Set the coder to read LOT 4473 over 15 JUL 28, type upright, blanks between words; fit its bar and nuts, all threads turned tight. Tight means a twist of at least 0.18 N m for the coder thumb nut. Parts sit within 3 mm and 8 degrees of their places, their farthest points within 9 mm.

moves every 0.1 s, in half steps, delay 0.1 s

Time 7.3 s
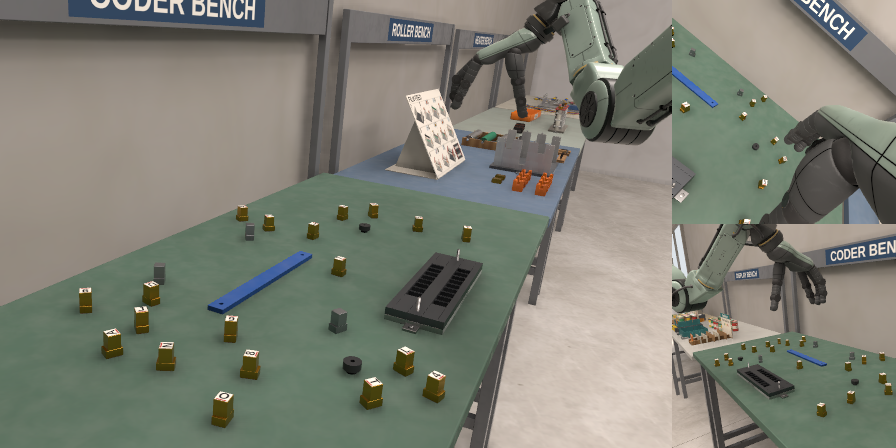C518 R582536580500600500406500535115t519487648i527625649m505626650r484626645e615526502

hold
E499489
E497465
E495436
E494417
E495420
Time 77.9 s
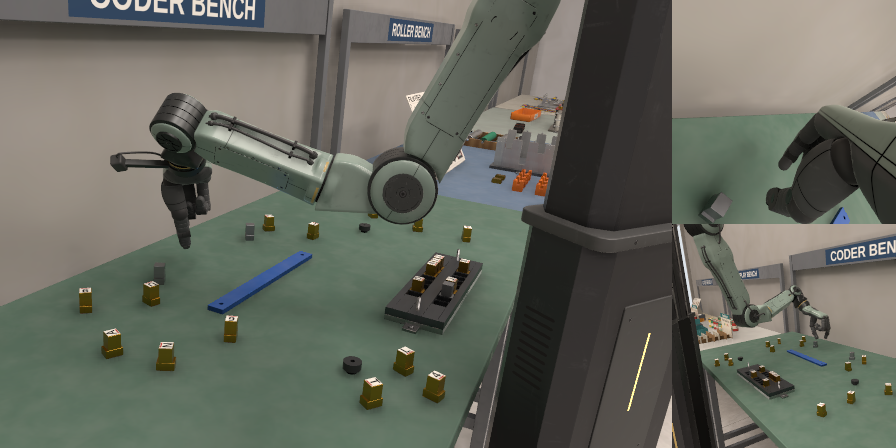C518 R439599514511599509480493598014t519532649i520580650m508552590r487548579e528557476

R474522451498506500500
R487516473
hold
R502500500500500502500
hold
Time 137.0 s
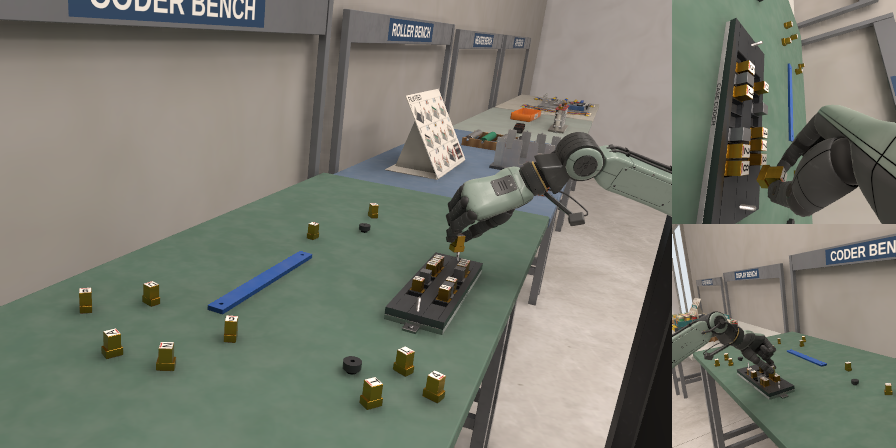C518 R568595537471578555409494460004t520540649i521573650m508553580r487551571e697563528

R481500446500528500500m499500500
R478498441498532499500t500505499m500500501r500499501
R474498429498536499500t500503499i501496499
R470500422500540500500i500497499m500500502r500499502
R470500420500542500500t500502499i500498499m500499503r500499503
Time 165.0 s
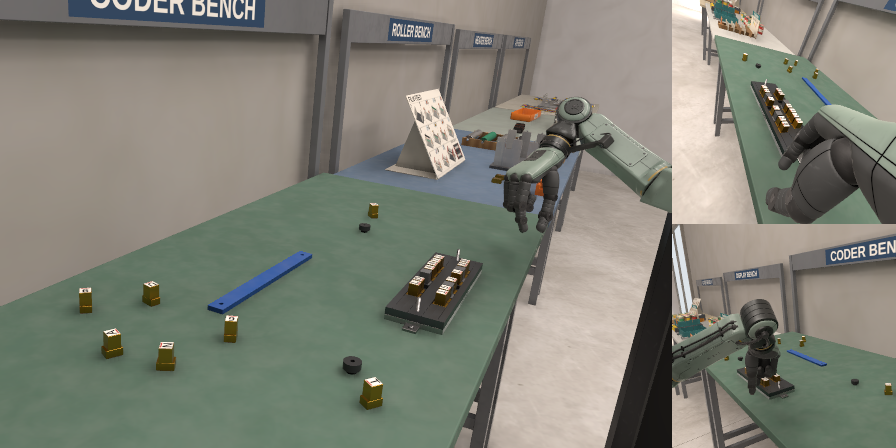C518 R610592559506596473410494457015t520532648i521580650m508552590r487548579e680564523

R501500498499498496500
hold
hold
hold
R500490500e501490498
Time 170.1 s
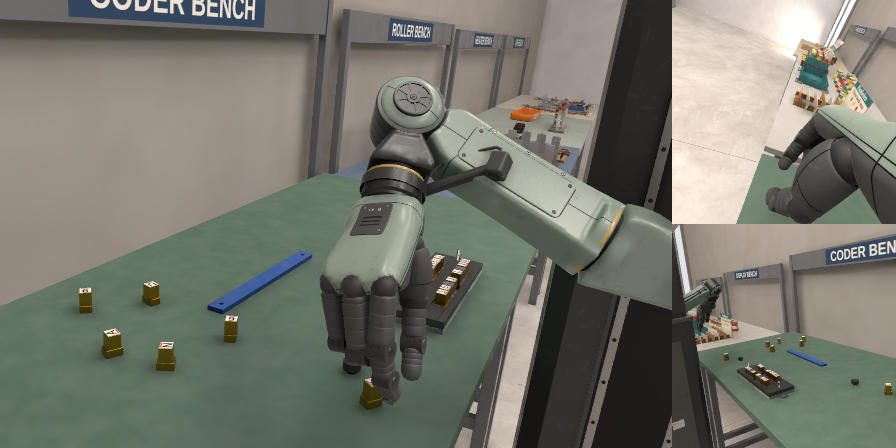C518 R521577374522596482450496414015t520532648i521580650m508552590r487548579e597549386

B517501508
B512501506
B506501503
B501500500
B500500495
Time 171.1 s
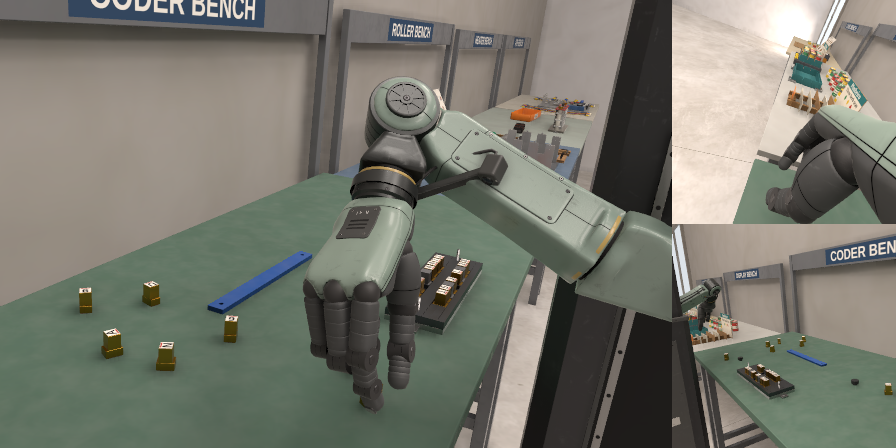C518 R517577373521596481444495417015t520532648i521580650m508552590r487548579e593549378

B500500446
B500500442
B500500439
B500501436
B500501436
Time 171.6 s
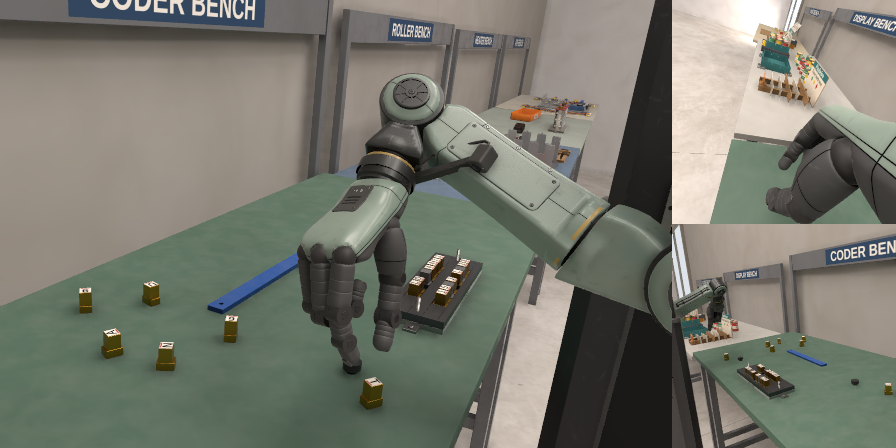C518 R514577392516596476427495432015t520532648i521580650m508552590r487548579e589549379

B501501437
B501501440
B500501443
B500501448
B500501455
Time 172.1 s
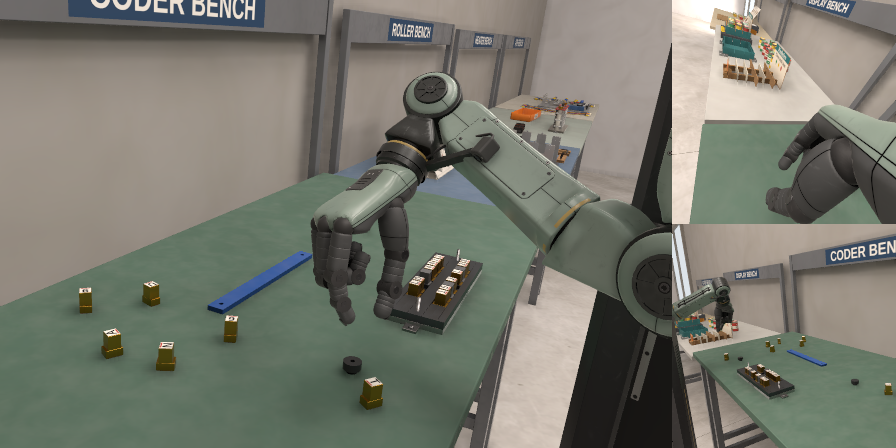C518 R515577412510596473413495451015t520532648i521580650m508552590r487548579e585549382

B501501462
B501501471
B500501479
B500501488
R500500498
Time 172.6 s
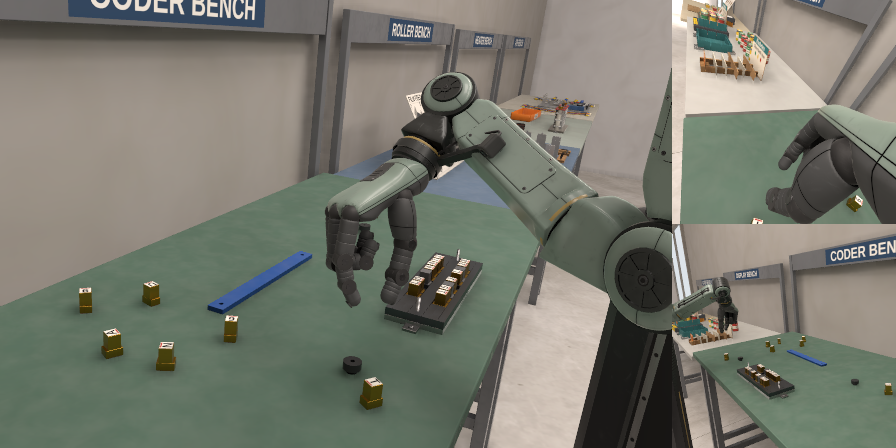C518 R517577422507596472408495462015t520532648i521580650m508552590r487548579e583549384

hold
hold
hold
hold
hold
B500500500 E494500
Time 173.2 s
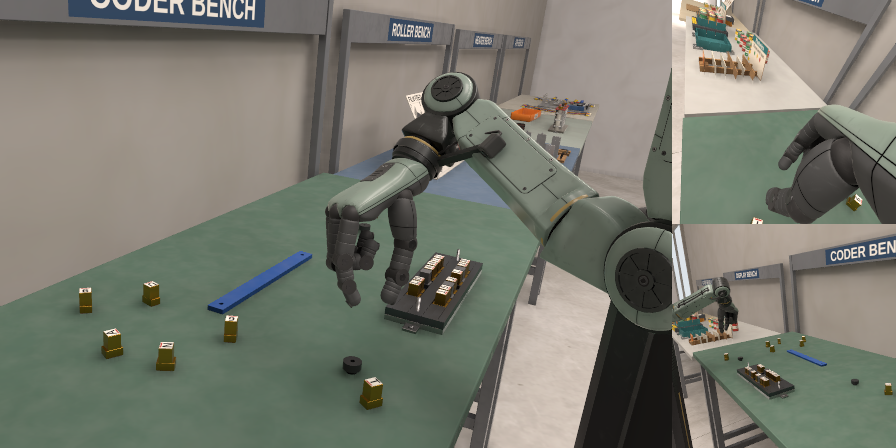C518 R517577421507596472408495461015t520532648i521580650m508552590r487548579e583549384

E473500
E441500
E410500
E391500
E390500
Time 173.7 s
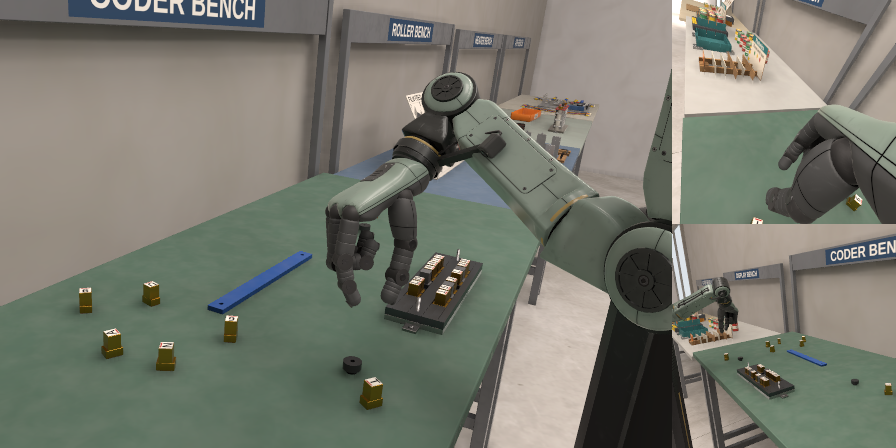C518 R517577421507596472408495461015t520532648i521580650m508552590r487548579e583549384

E408500
E440500
hold
hold
hold
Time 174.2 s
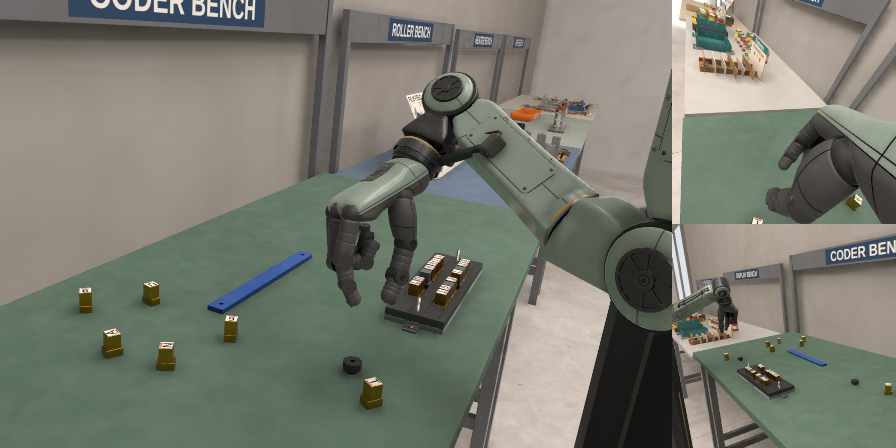C518 R517577421507596472408495461015t520532648i521580650m508552590r487548579e583549384

hold
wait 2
R506534504497496499500
R510570508494492496500
R513586509492490497500
R513586509492490497500
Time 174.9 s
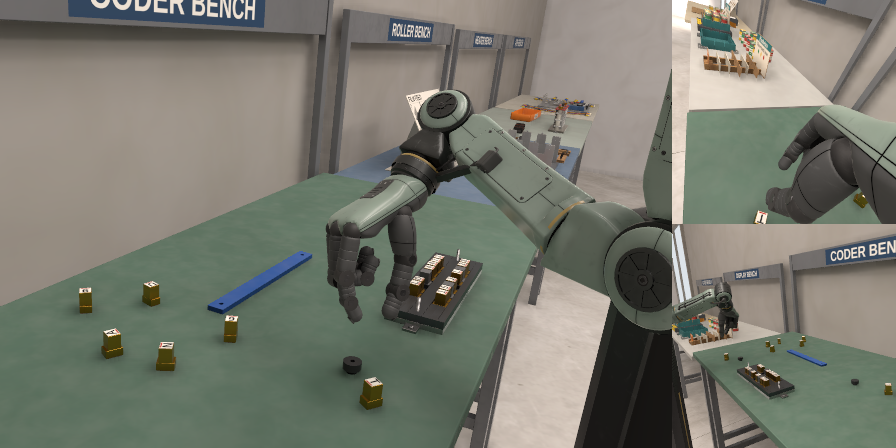C518 R518584422509595470409496459015t520532648i521580650m508552590r487548579e583549384

R510576508495492498500
R508560507497494497500
R505532502499496498500
hold
R500500500
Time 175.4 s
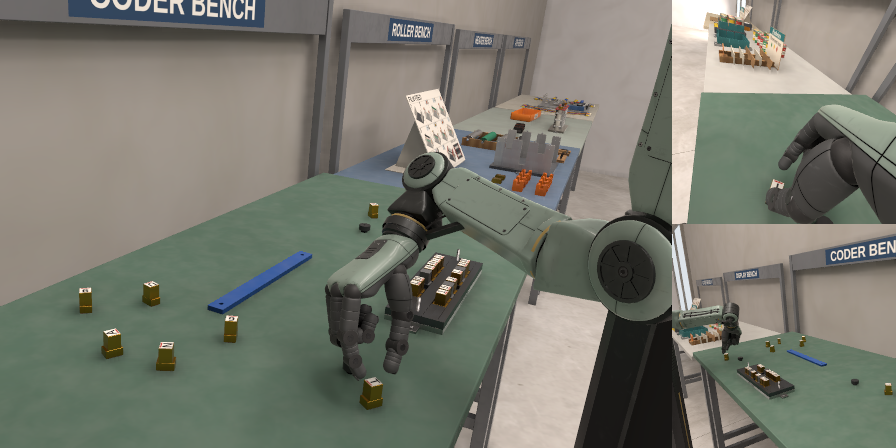C518 R521602424513593465412495453015t520532648i521580650m508552590r487548579e581549388

hold
R500502500t500501500i500497500
R500516500502500499500t500504500i501494500
R502532499
R502532499t500504500i501495500
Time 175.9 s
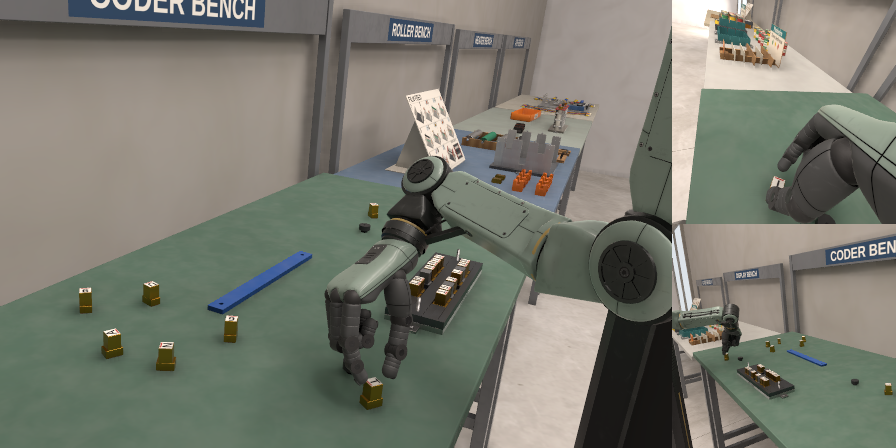C518 R521605424514593466412496453010t520535648i521576650m508552590r487548579e581549387

R503522501t500503500i500497500
R501510502t500503500
Rt500499500i500498499
Rt500505499i501492498m500500498r500500499
Rt501511497i502487496m500499496r500500496
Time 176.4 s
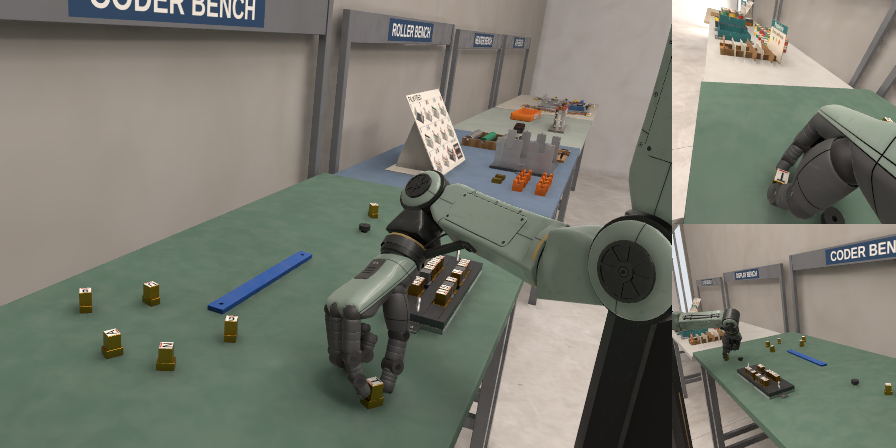C518 R521609424514593466412496453006t520537648i522571650m508553589r487548579e581549388

R499498498t501515495i502485495
R500492500t501514496i502487496m500500496r500500496
R500478500m500500496r500500497
R498462501501502502500t501512497i502488496m500500496r500500497
R495446509500508500500t501511497i501489496m500500496r500501497
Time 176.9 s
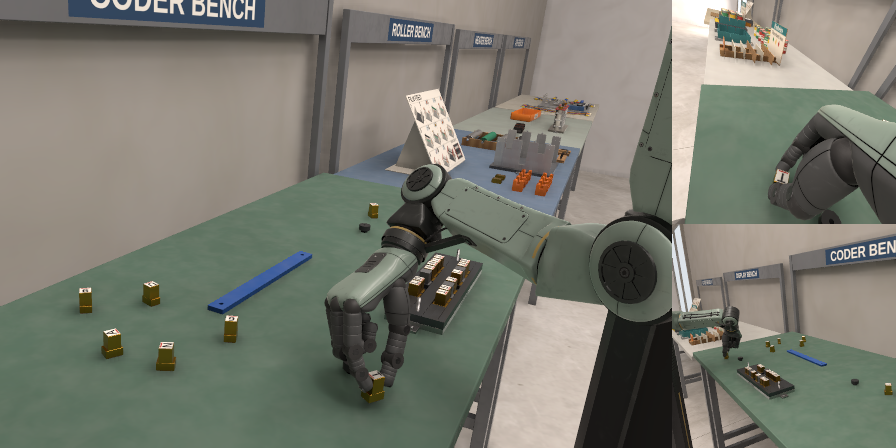C518 R521606424513593467412496453003t519538648i522570650m508552583r487548574e581549387

R487438519500516500500t501510498i501491497m500500496r500501497
R474454539500532500500t501509498i501492498m500500496r500501497
R466476555500548500500t501508498i501493498m500500496r500501497
R463492563500556500500t501507498i501493498m500501497
R466498564500558500500t501505499i501495499r500502499
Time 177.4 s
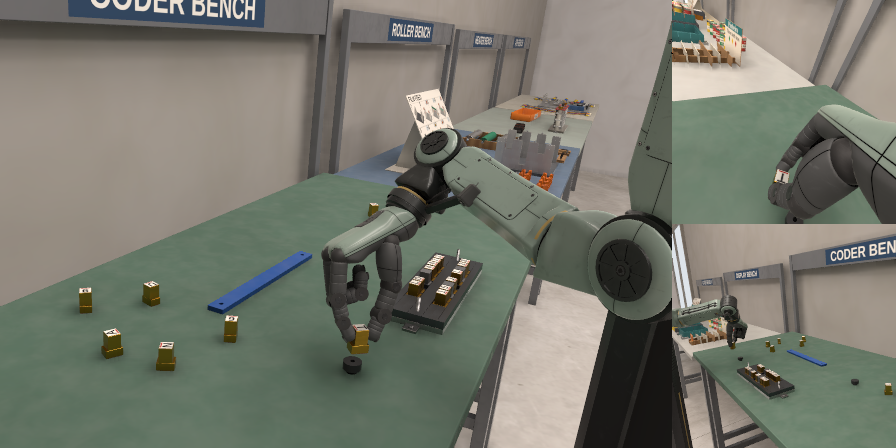C518 R515594433503593465402496481004t519538648i521571650m508552577r487550569e581549388

R470500564500558500500t501504499i501496499m500501501r500501500
R475500564501558502500t501503499i500497499m500500503r500500502
R479502565503558501500t501502499i500497499m500500504r500499503
R483502563502560499500i500498499m500499504r500499504
R486500561502560499500t501504499i501496499m500500504r500499503
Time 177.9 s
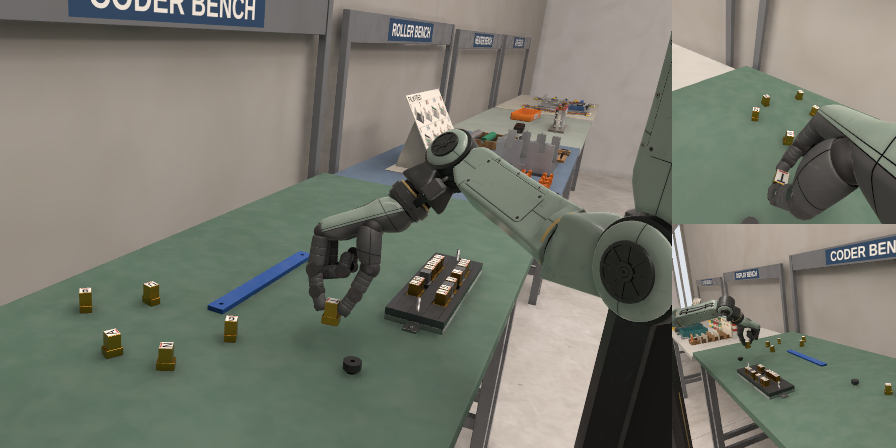C518 R506594452484593467406496535006t520537648i521571650m508553580r487550571e581549387

R490500560503558501500t501508498i501493498m500500501r500500501
R494500560503558501500t501511498i501490497m500501498r500501498
R499500560502560499500i501490497m500500496r500501497
R502502556502560499500r500501497
R505502555504558498500t501508498i501491498m500500497r500501497
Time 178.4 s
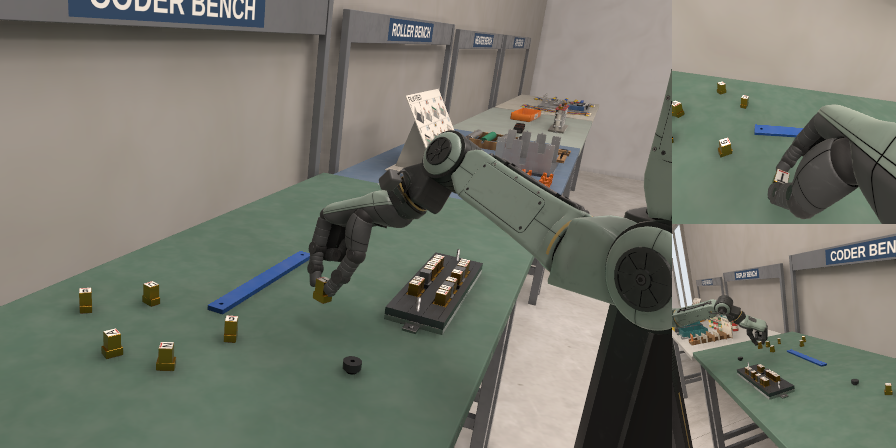C518 R504594469469593481440497580004t520539649i521571650m508553579r487551570e583549383

R508500551504556498500t501506498i501493498
R509500549502554499500t501504499i501496499
R513500547502554499500t501503499i501497499m500500502r500499502
R515500546502554499500t500502499i500498499m500500504r500498504
R517502543502554499500m500499505r500498505
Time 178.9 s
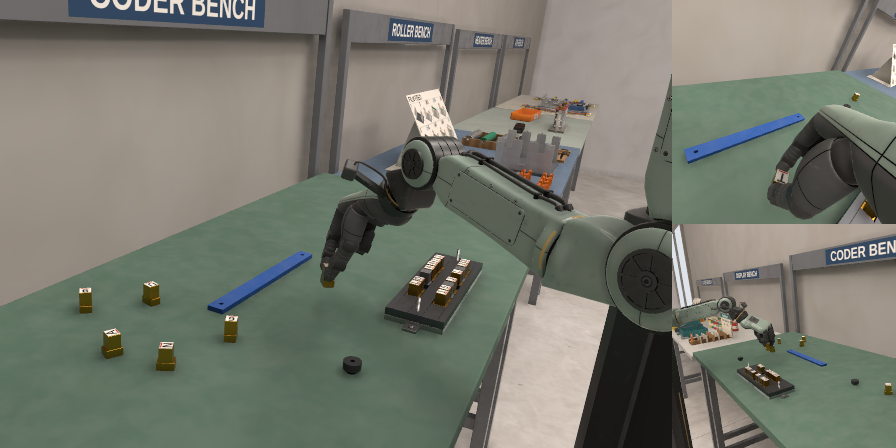C518 R506594484464593499488496599005t520538649i522571651m509553578r487551569e583549384

R519502542502554499500m500499504r500499504
R524500542501556497500t501507499i501494499
R527502540501558497500t502510497i502490497m500500499r500501499
R527500540501558497500t502512497i502489496m500500497r500501497
R530500537501558497500t501510498i501490497m500500496
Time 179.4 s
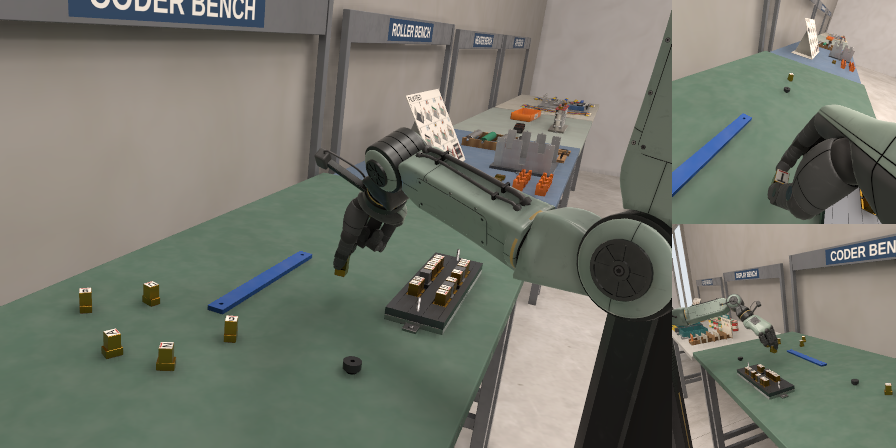C518 R513595496468593518540496592004t520538648i522570650m509552582r487550573e578549390

R533500533501560497500t501508498i501492497m500500496r500501497
R536502530499560498500t501510498i501491498m500501497r500501497
R538500529499558498500t501508498i501492498
R540500525499558498500t501507498i501493498m500501498
R541500523498558496500t501505499i501494498m500501500
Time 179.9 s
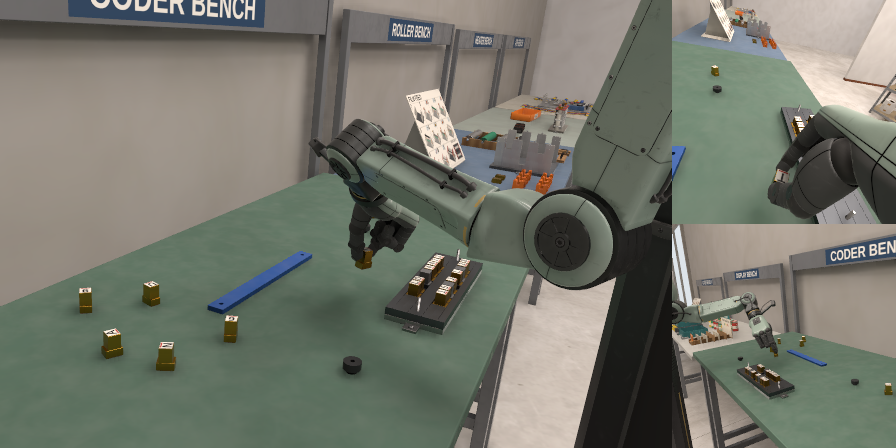C518 R523594506482593532582496556004t520539648i521571651m509553577r487551568e568547401

R542500520498560496500t501504499i501495499m500500502r500499501
R543500518499560498500t501503499i501497499m499499504r500499503
R545500512499558498500i500497499m499499504r500499504
R546498510499556498500t500502499m500499504r500499504
R545498508499556498500t500504499m500500504r500499503
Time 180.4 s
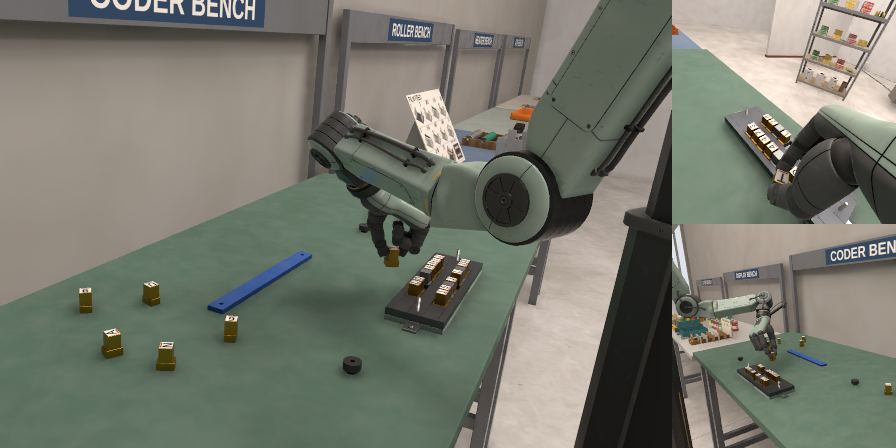C518 R535595511502593536600496504005t520538648i521571650m508553581r487550572e558542416

R542498505497552499500t501507499i501494499m500500502
R538500500497546499500t501509498i501492498m500501498r500501498
R532504498499538498500i501491497m500500496r500501497
R526512499500530500500t501506499i501493498r500501497
R517512499498520501500t501504499i501495499m500500498
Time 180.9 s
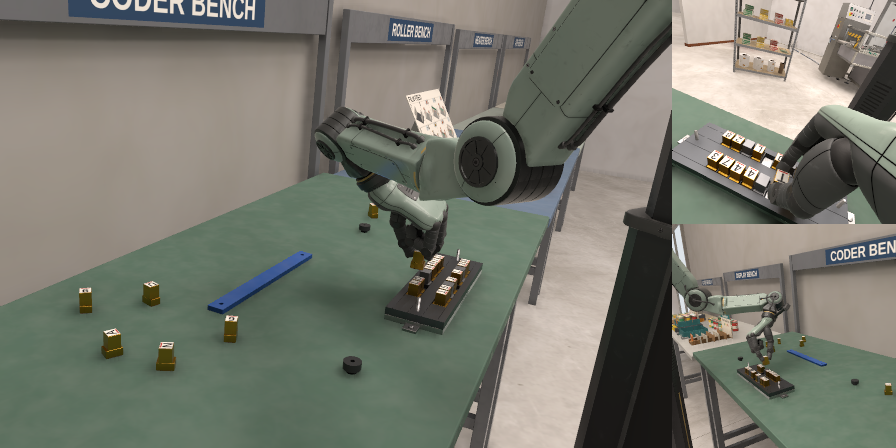C518 R546595511518593532592496461004t520538648i521571650m508553580r487550571e553535429

R507506497498508501500t500503499i500497499m500500501r500500501
R500500500500502500500m500500502r500499502
Rt500503499i500498499m500500503r500499503
Rt500502500m500500503r500499503
R501500497504500498500t501504499i501496499
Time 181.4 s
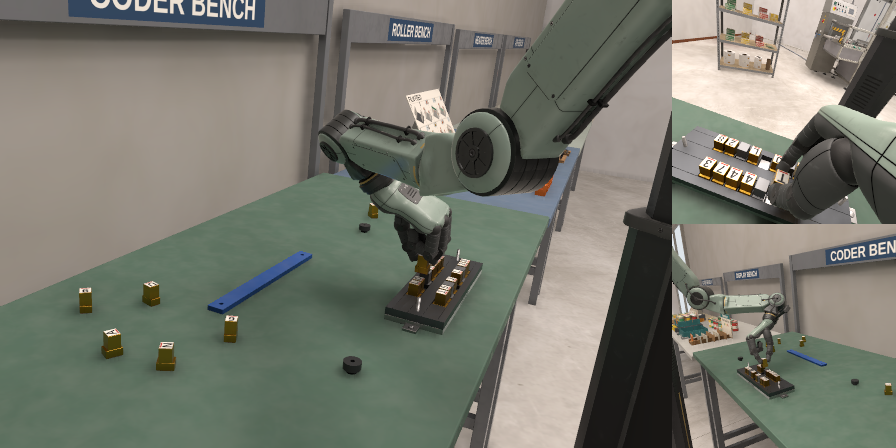C518 R548597511520593530589496455005t520538648i521572650m508553582r487549573e552534432

R501502497510502493500t501506499i501494499r499500500
R499508498512502492500m500500499r500501499
R499516498t501505499m500500498r500501498
R499522498t500503499i500496499m500500499r500500499
R500524500i500497499r500499500
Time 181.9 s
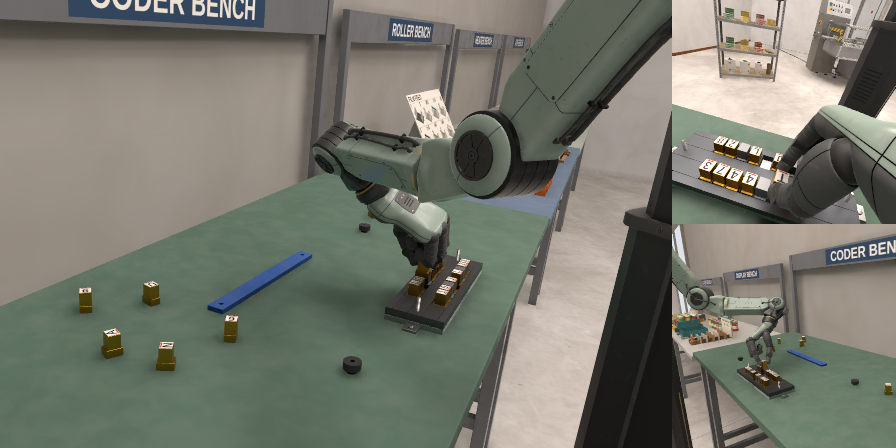C518 R548600511524590536589495454005t520538649i521571651m508553582r486550573e552534431

R500522500t500502499i500498499m500500502r500499502
R500520500
R499516498t500501500i500499500m500500501r500500501
R499516498t500500501i500499500m500500499r500501499
R500512500t500499500i500499500
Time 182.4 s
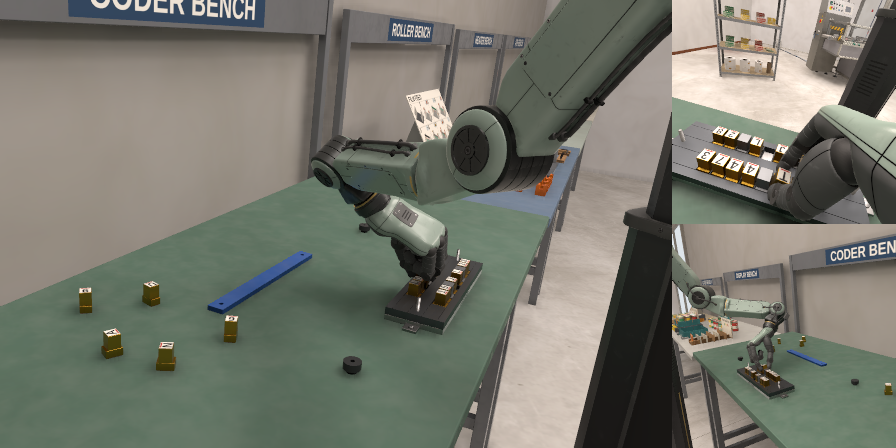C518 R548605511524590536589495454006t519537648i521572651m508553584r486549574e551533432

Rt500499500i500500499r500500499
Rt500499500i500501500m500500499
Rt500499500
Rt500499500i500501500
hold
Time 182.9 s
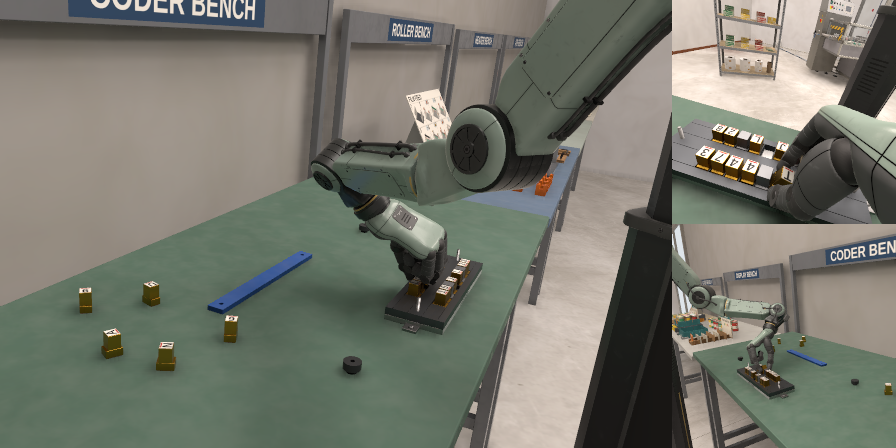C518 R548606511524590535589495454009t519535649i521574651m508553582r486549573e551533433

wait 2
Rt501500500
Rt501497500i499502500
R500500500502498499500
R498496496503494497500t500498500i499502500
R494492492506490495500t500501500i500501500
R496492491506492495500t500502500i500502500m500500502r500500502
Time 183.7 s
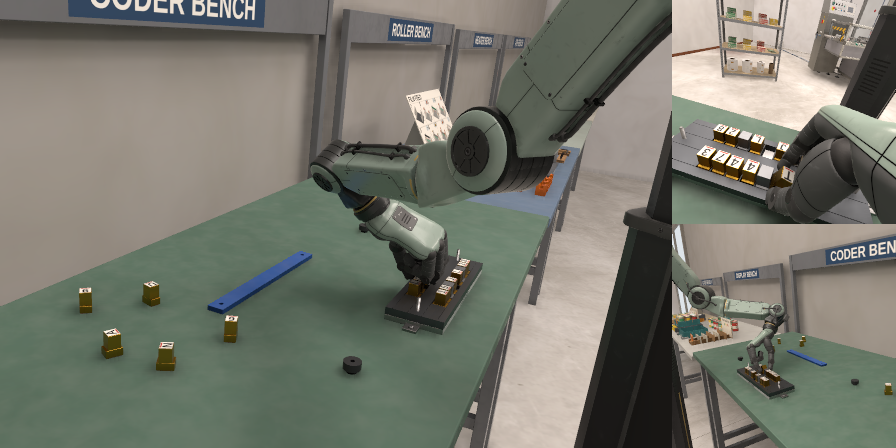C518 R548605511524590538590494457013t520532649i521576651m508553582r486549573e551535430

R498494496504496498500t500503500m500500503r500499504
Ri500501500r500499505
Rm500500503
Rr500500502
Rt499504500i500495500m499500504r500500502
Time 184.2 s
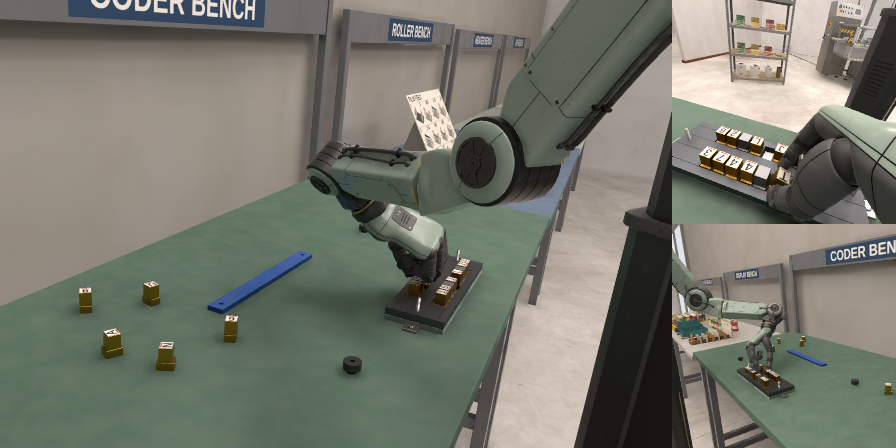C518 R547604510524588540591494459011t520535649i521577651m508553585r486548578e552535428

R501500497499500498500t499502499i500496499r500500501
Rt500507498i501491497m500500501r500500499
Rt500502500i500498500m500500501r500500501
Rt501503499i501496499r501500500
Rt501509498i502490497m500500497r500501497
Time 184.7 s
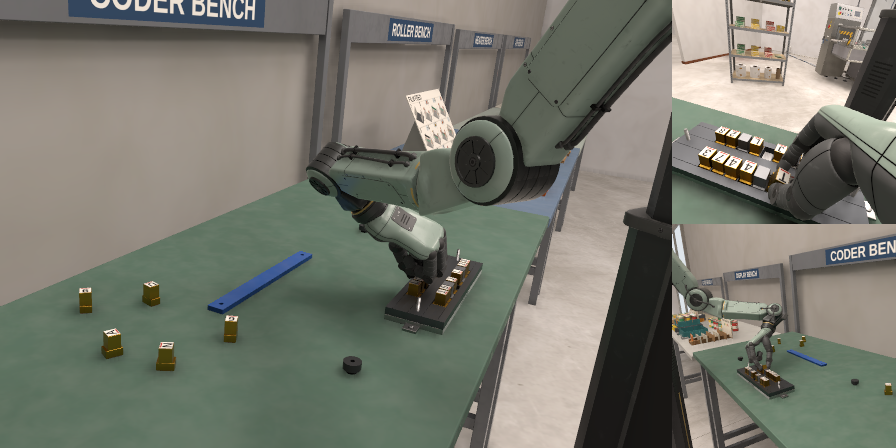C518 R547605510525588540591493459005t519539648i521573650m508553589r486548579e551535428

R500496500496500502500t502514495i503483494r500500496
R501492502492502506500i502485495m500500496r500500496
R502488504484504509500t502515496m500500496r500500497
R505486506477504513500m500500496r500500497
R506486508473504513500m500500496r500500497
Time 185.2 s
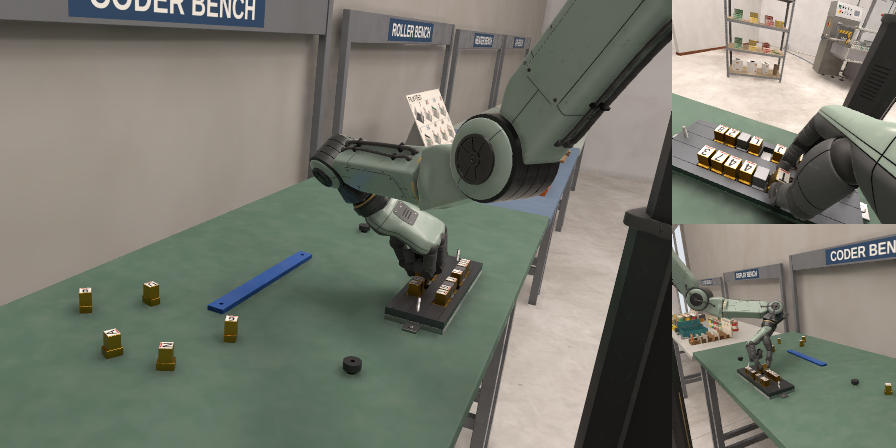C518 R547603510521592534591494459003t519539648i521571649m508553585r487549575e552534430

R504486509471506513500m500500496r500501497
R504488509475506512500t501513496i502487496m500500496r500501497
R503492507482502508500
R502496504489500505500t502512496i502488496m500500497r500501497
Rt502511497i502489496m500501497
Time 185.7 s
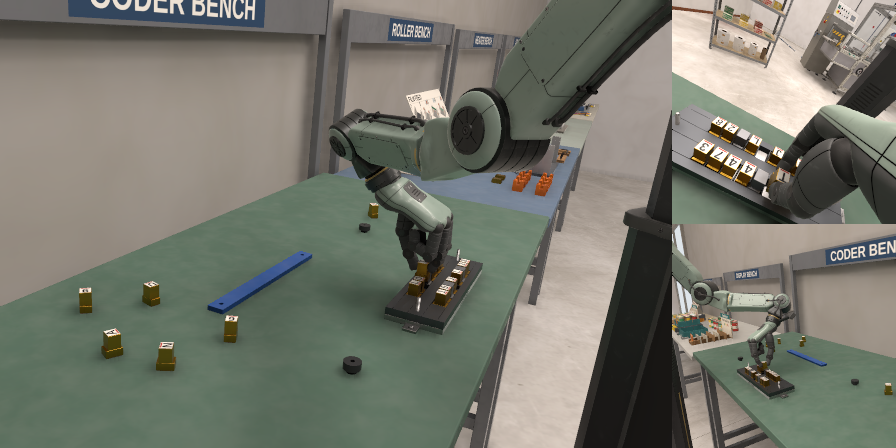C518 R548601511512599511590494456003t519540648i521571650m508553579r487550570e552528441

R499500498498500501500t502510497r500501498
R499500498i502490497r500501499
Rt502512497i502488497
R502502499503502501500t502513496i502487496
R503508497504504505500t502514496i502486495
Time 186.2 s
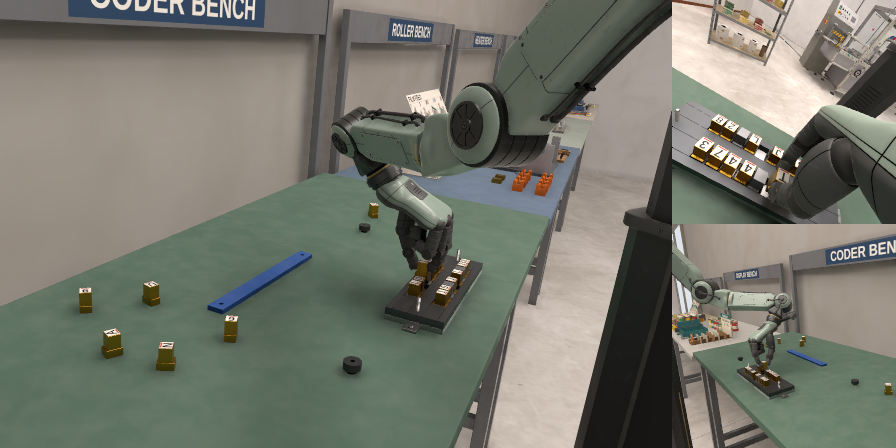C518 R548600511511599508590494456004t519539648i522571650m508554576r487551567e552527442

R503512497503504505500t501512497i501488496
R499512498t502511497i501489496
R498512501t502510497i501490497
R500514500i502491497
R500516500t501505499i501495499
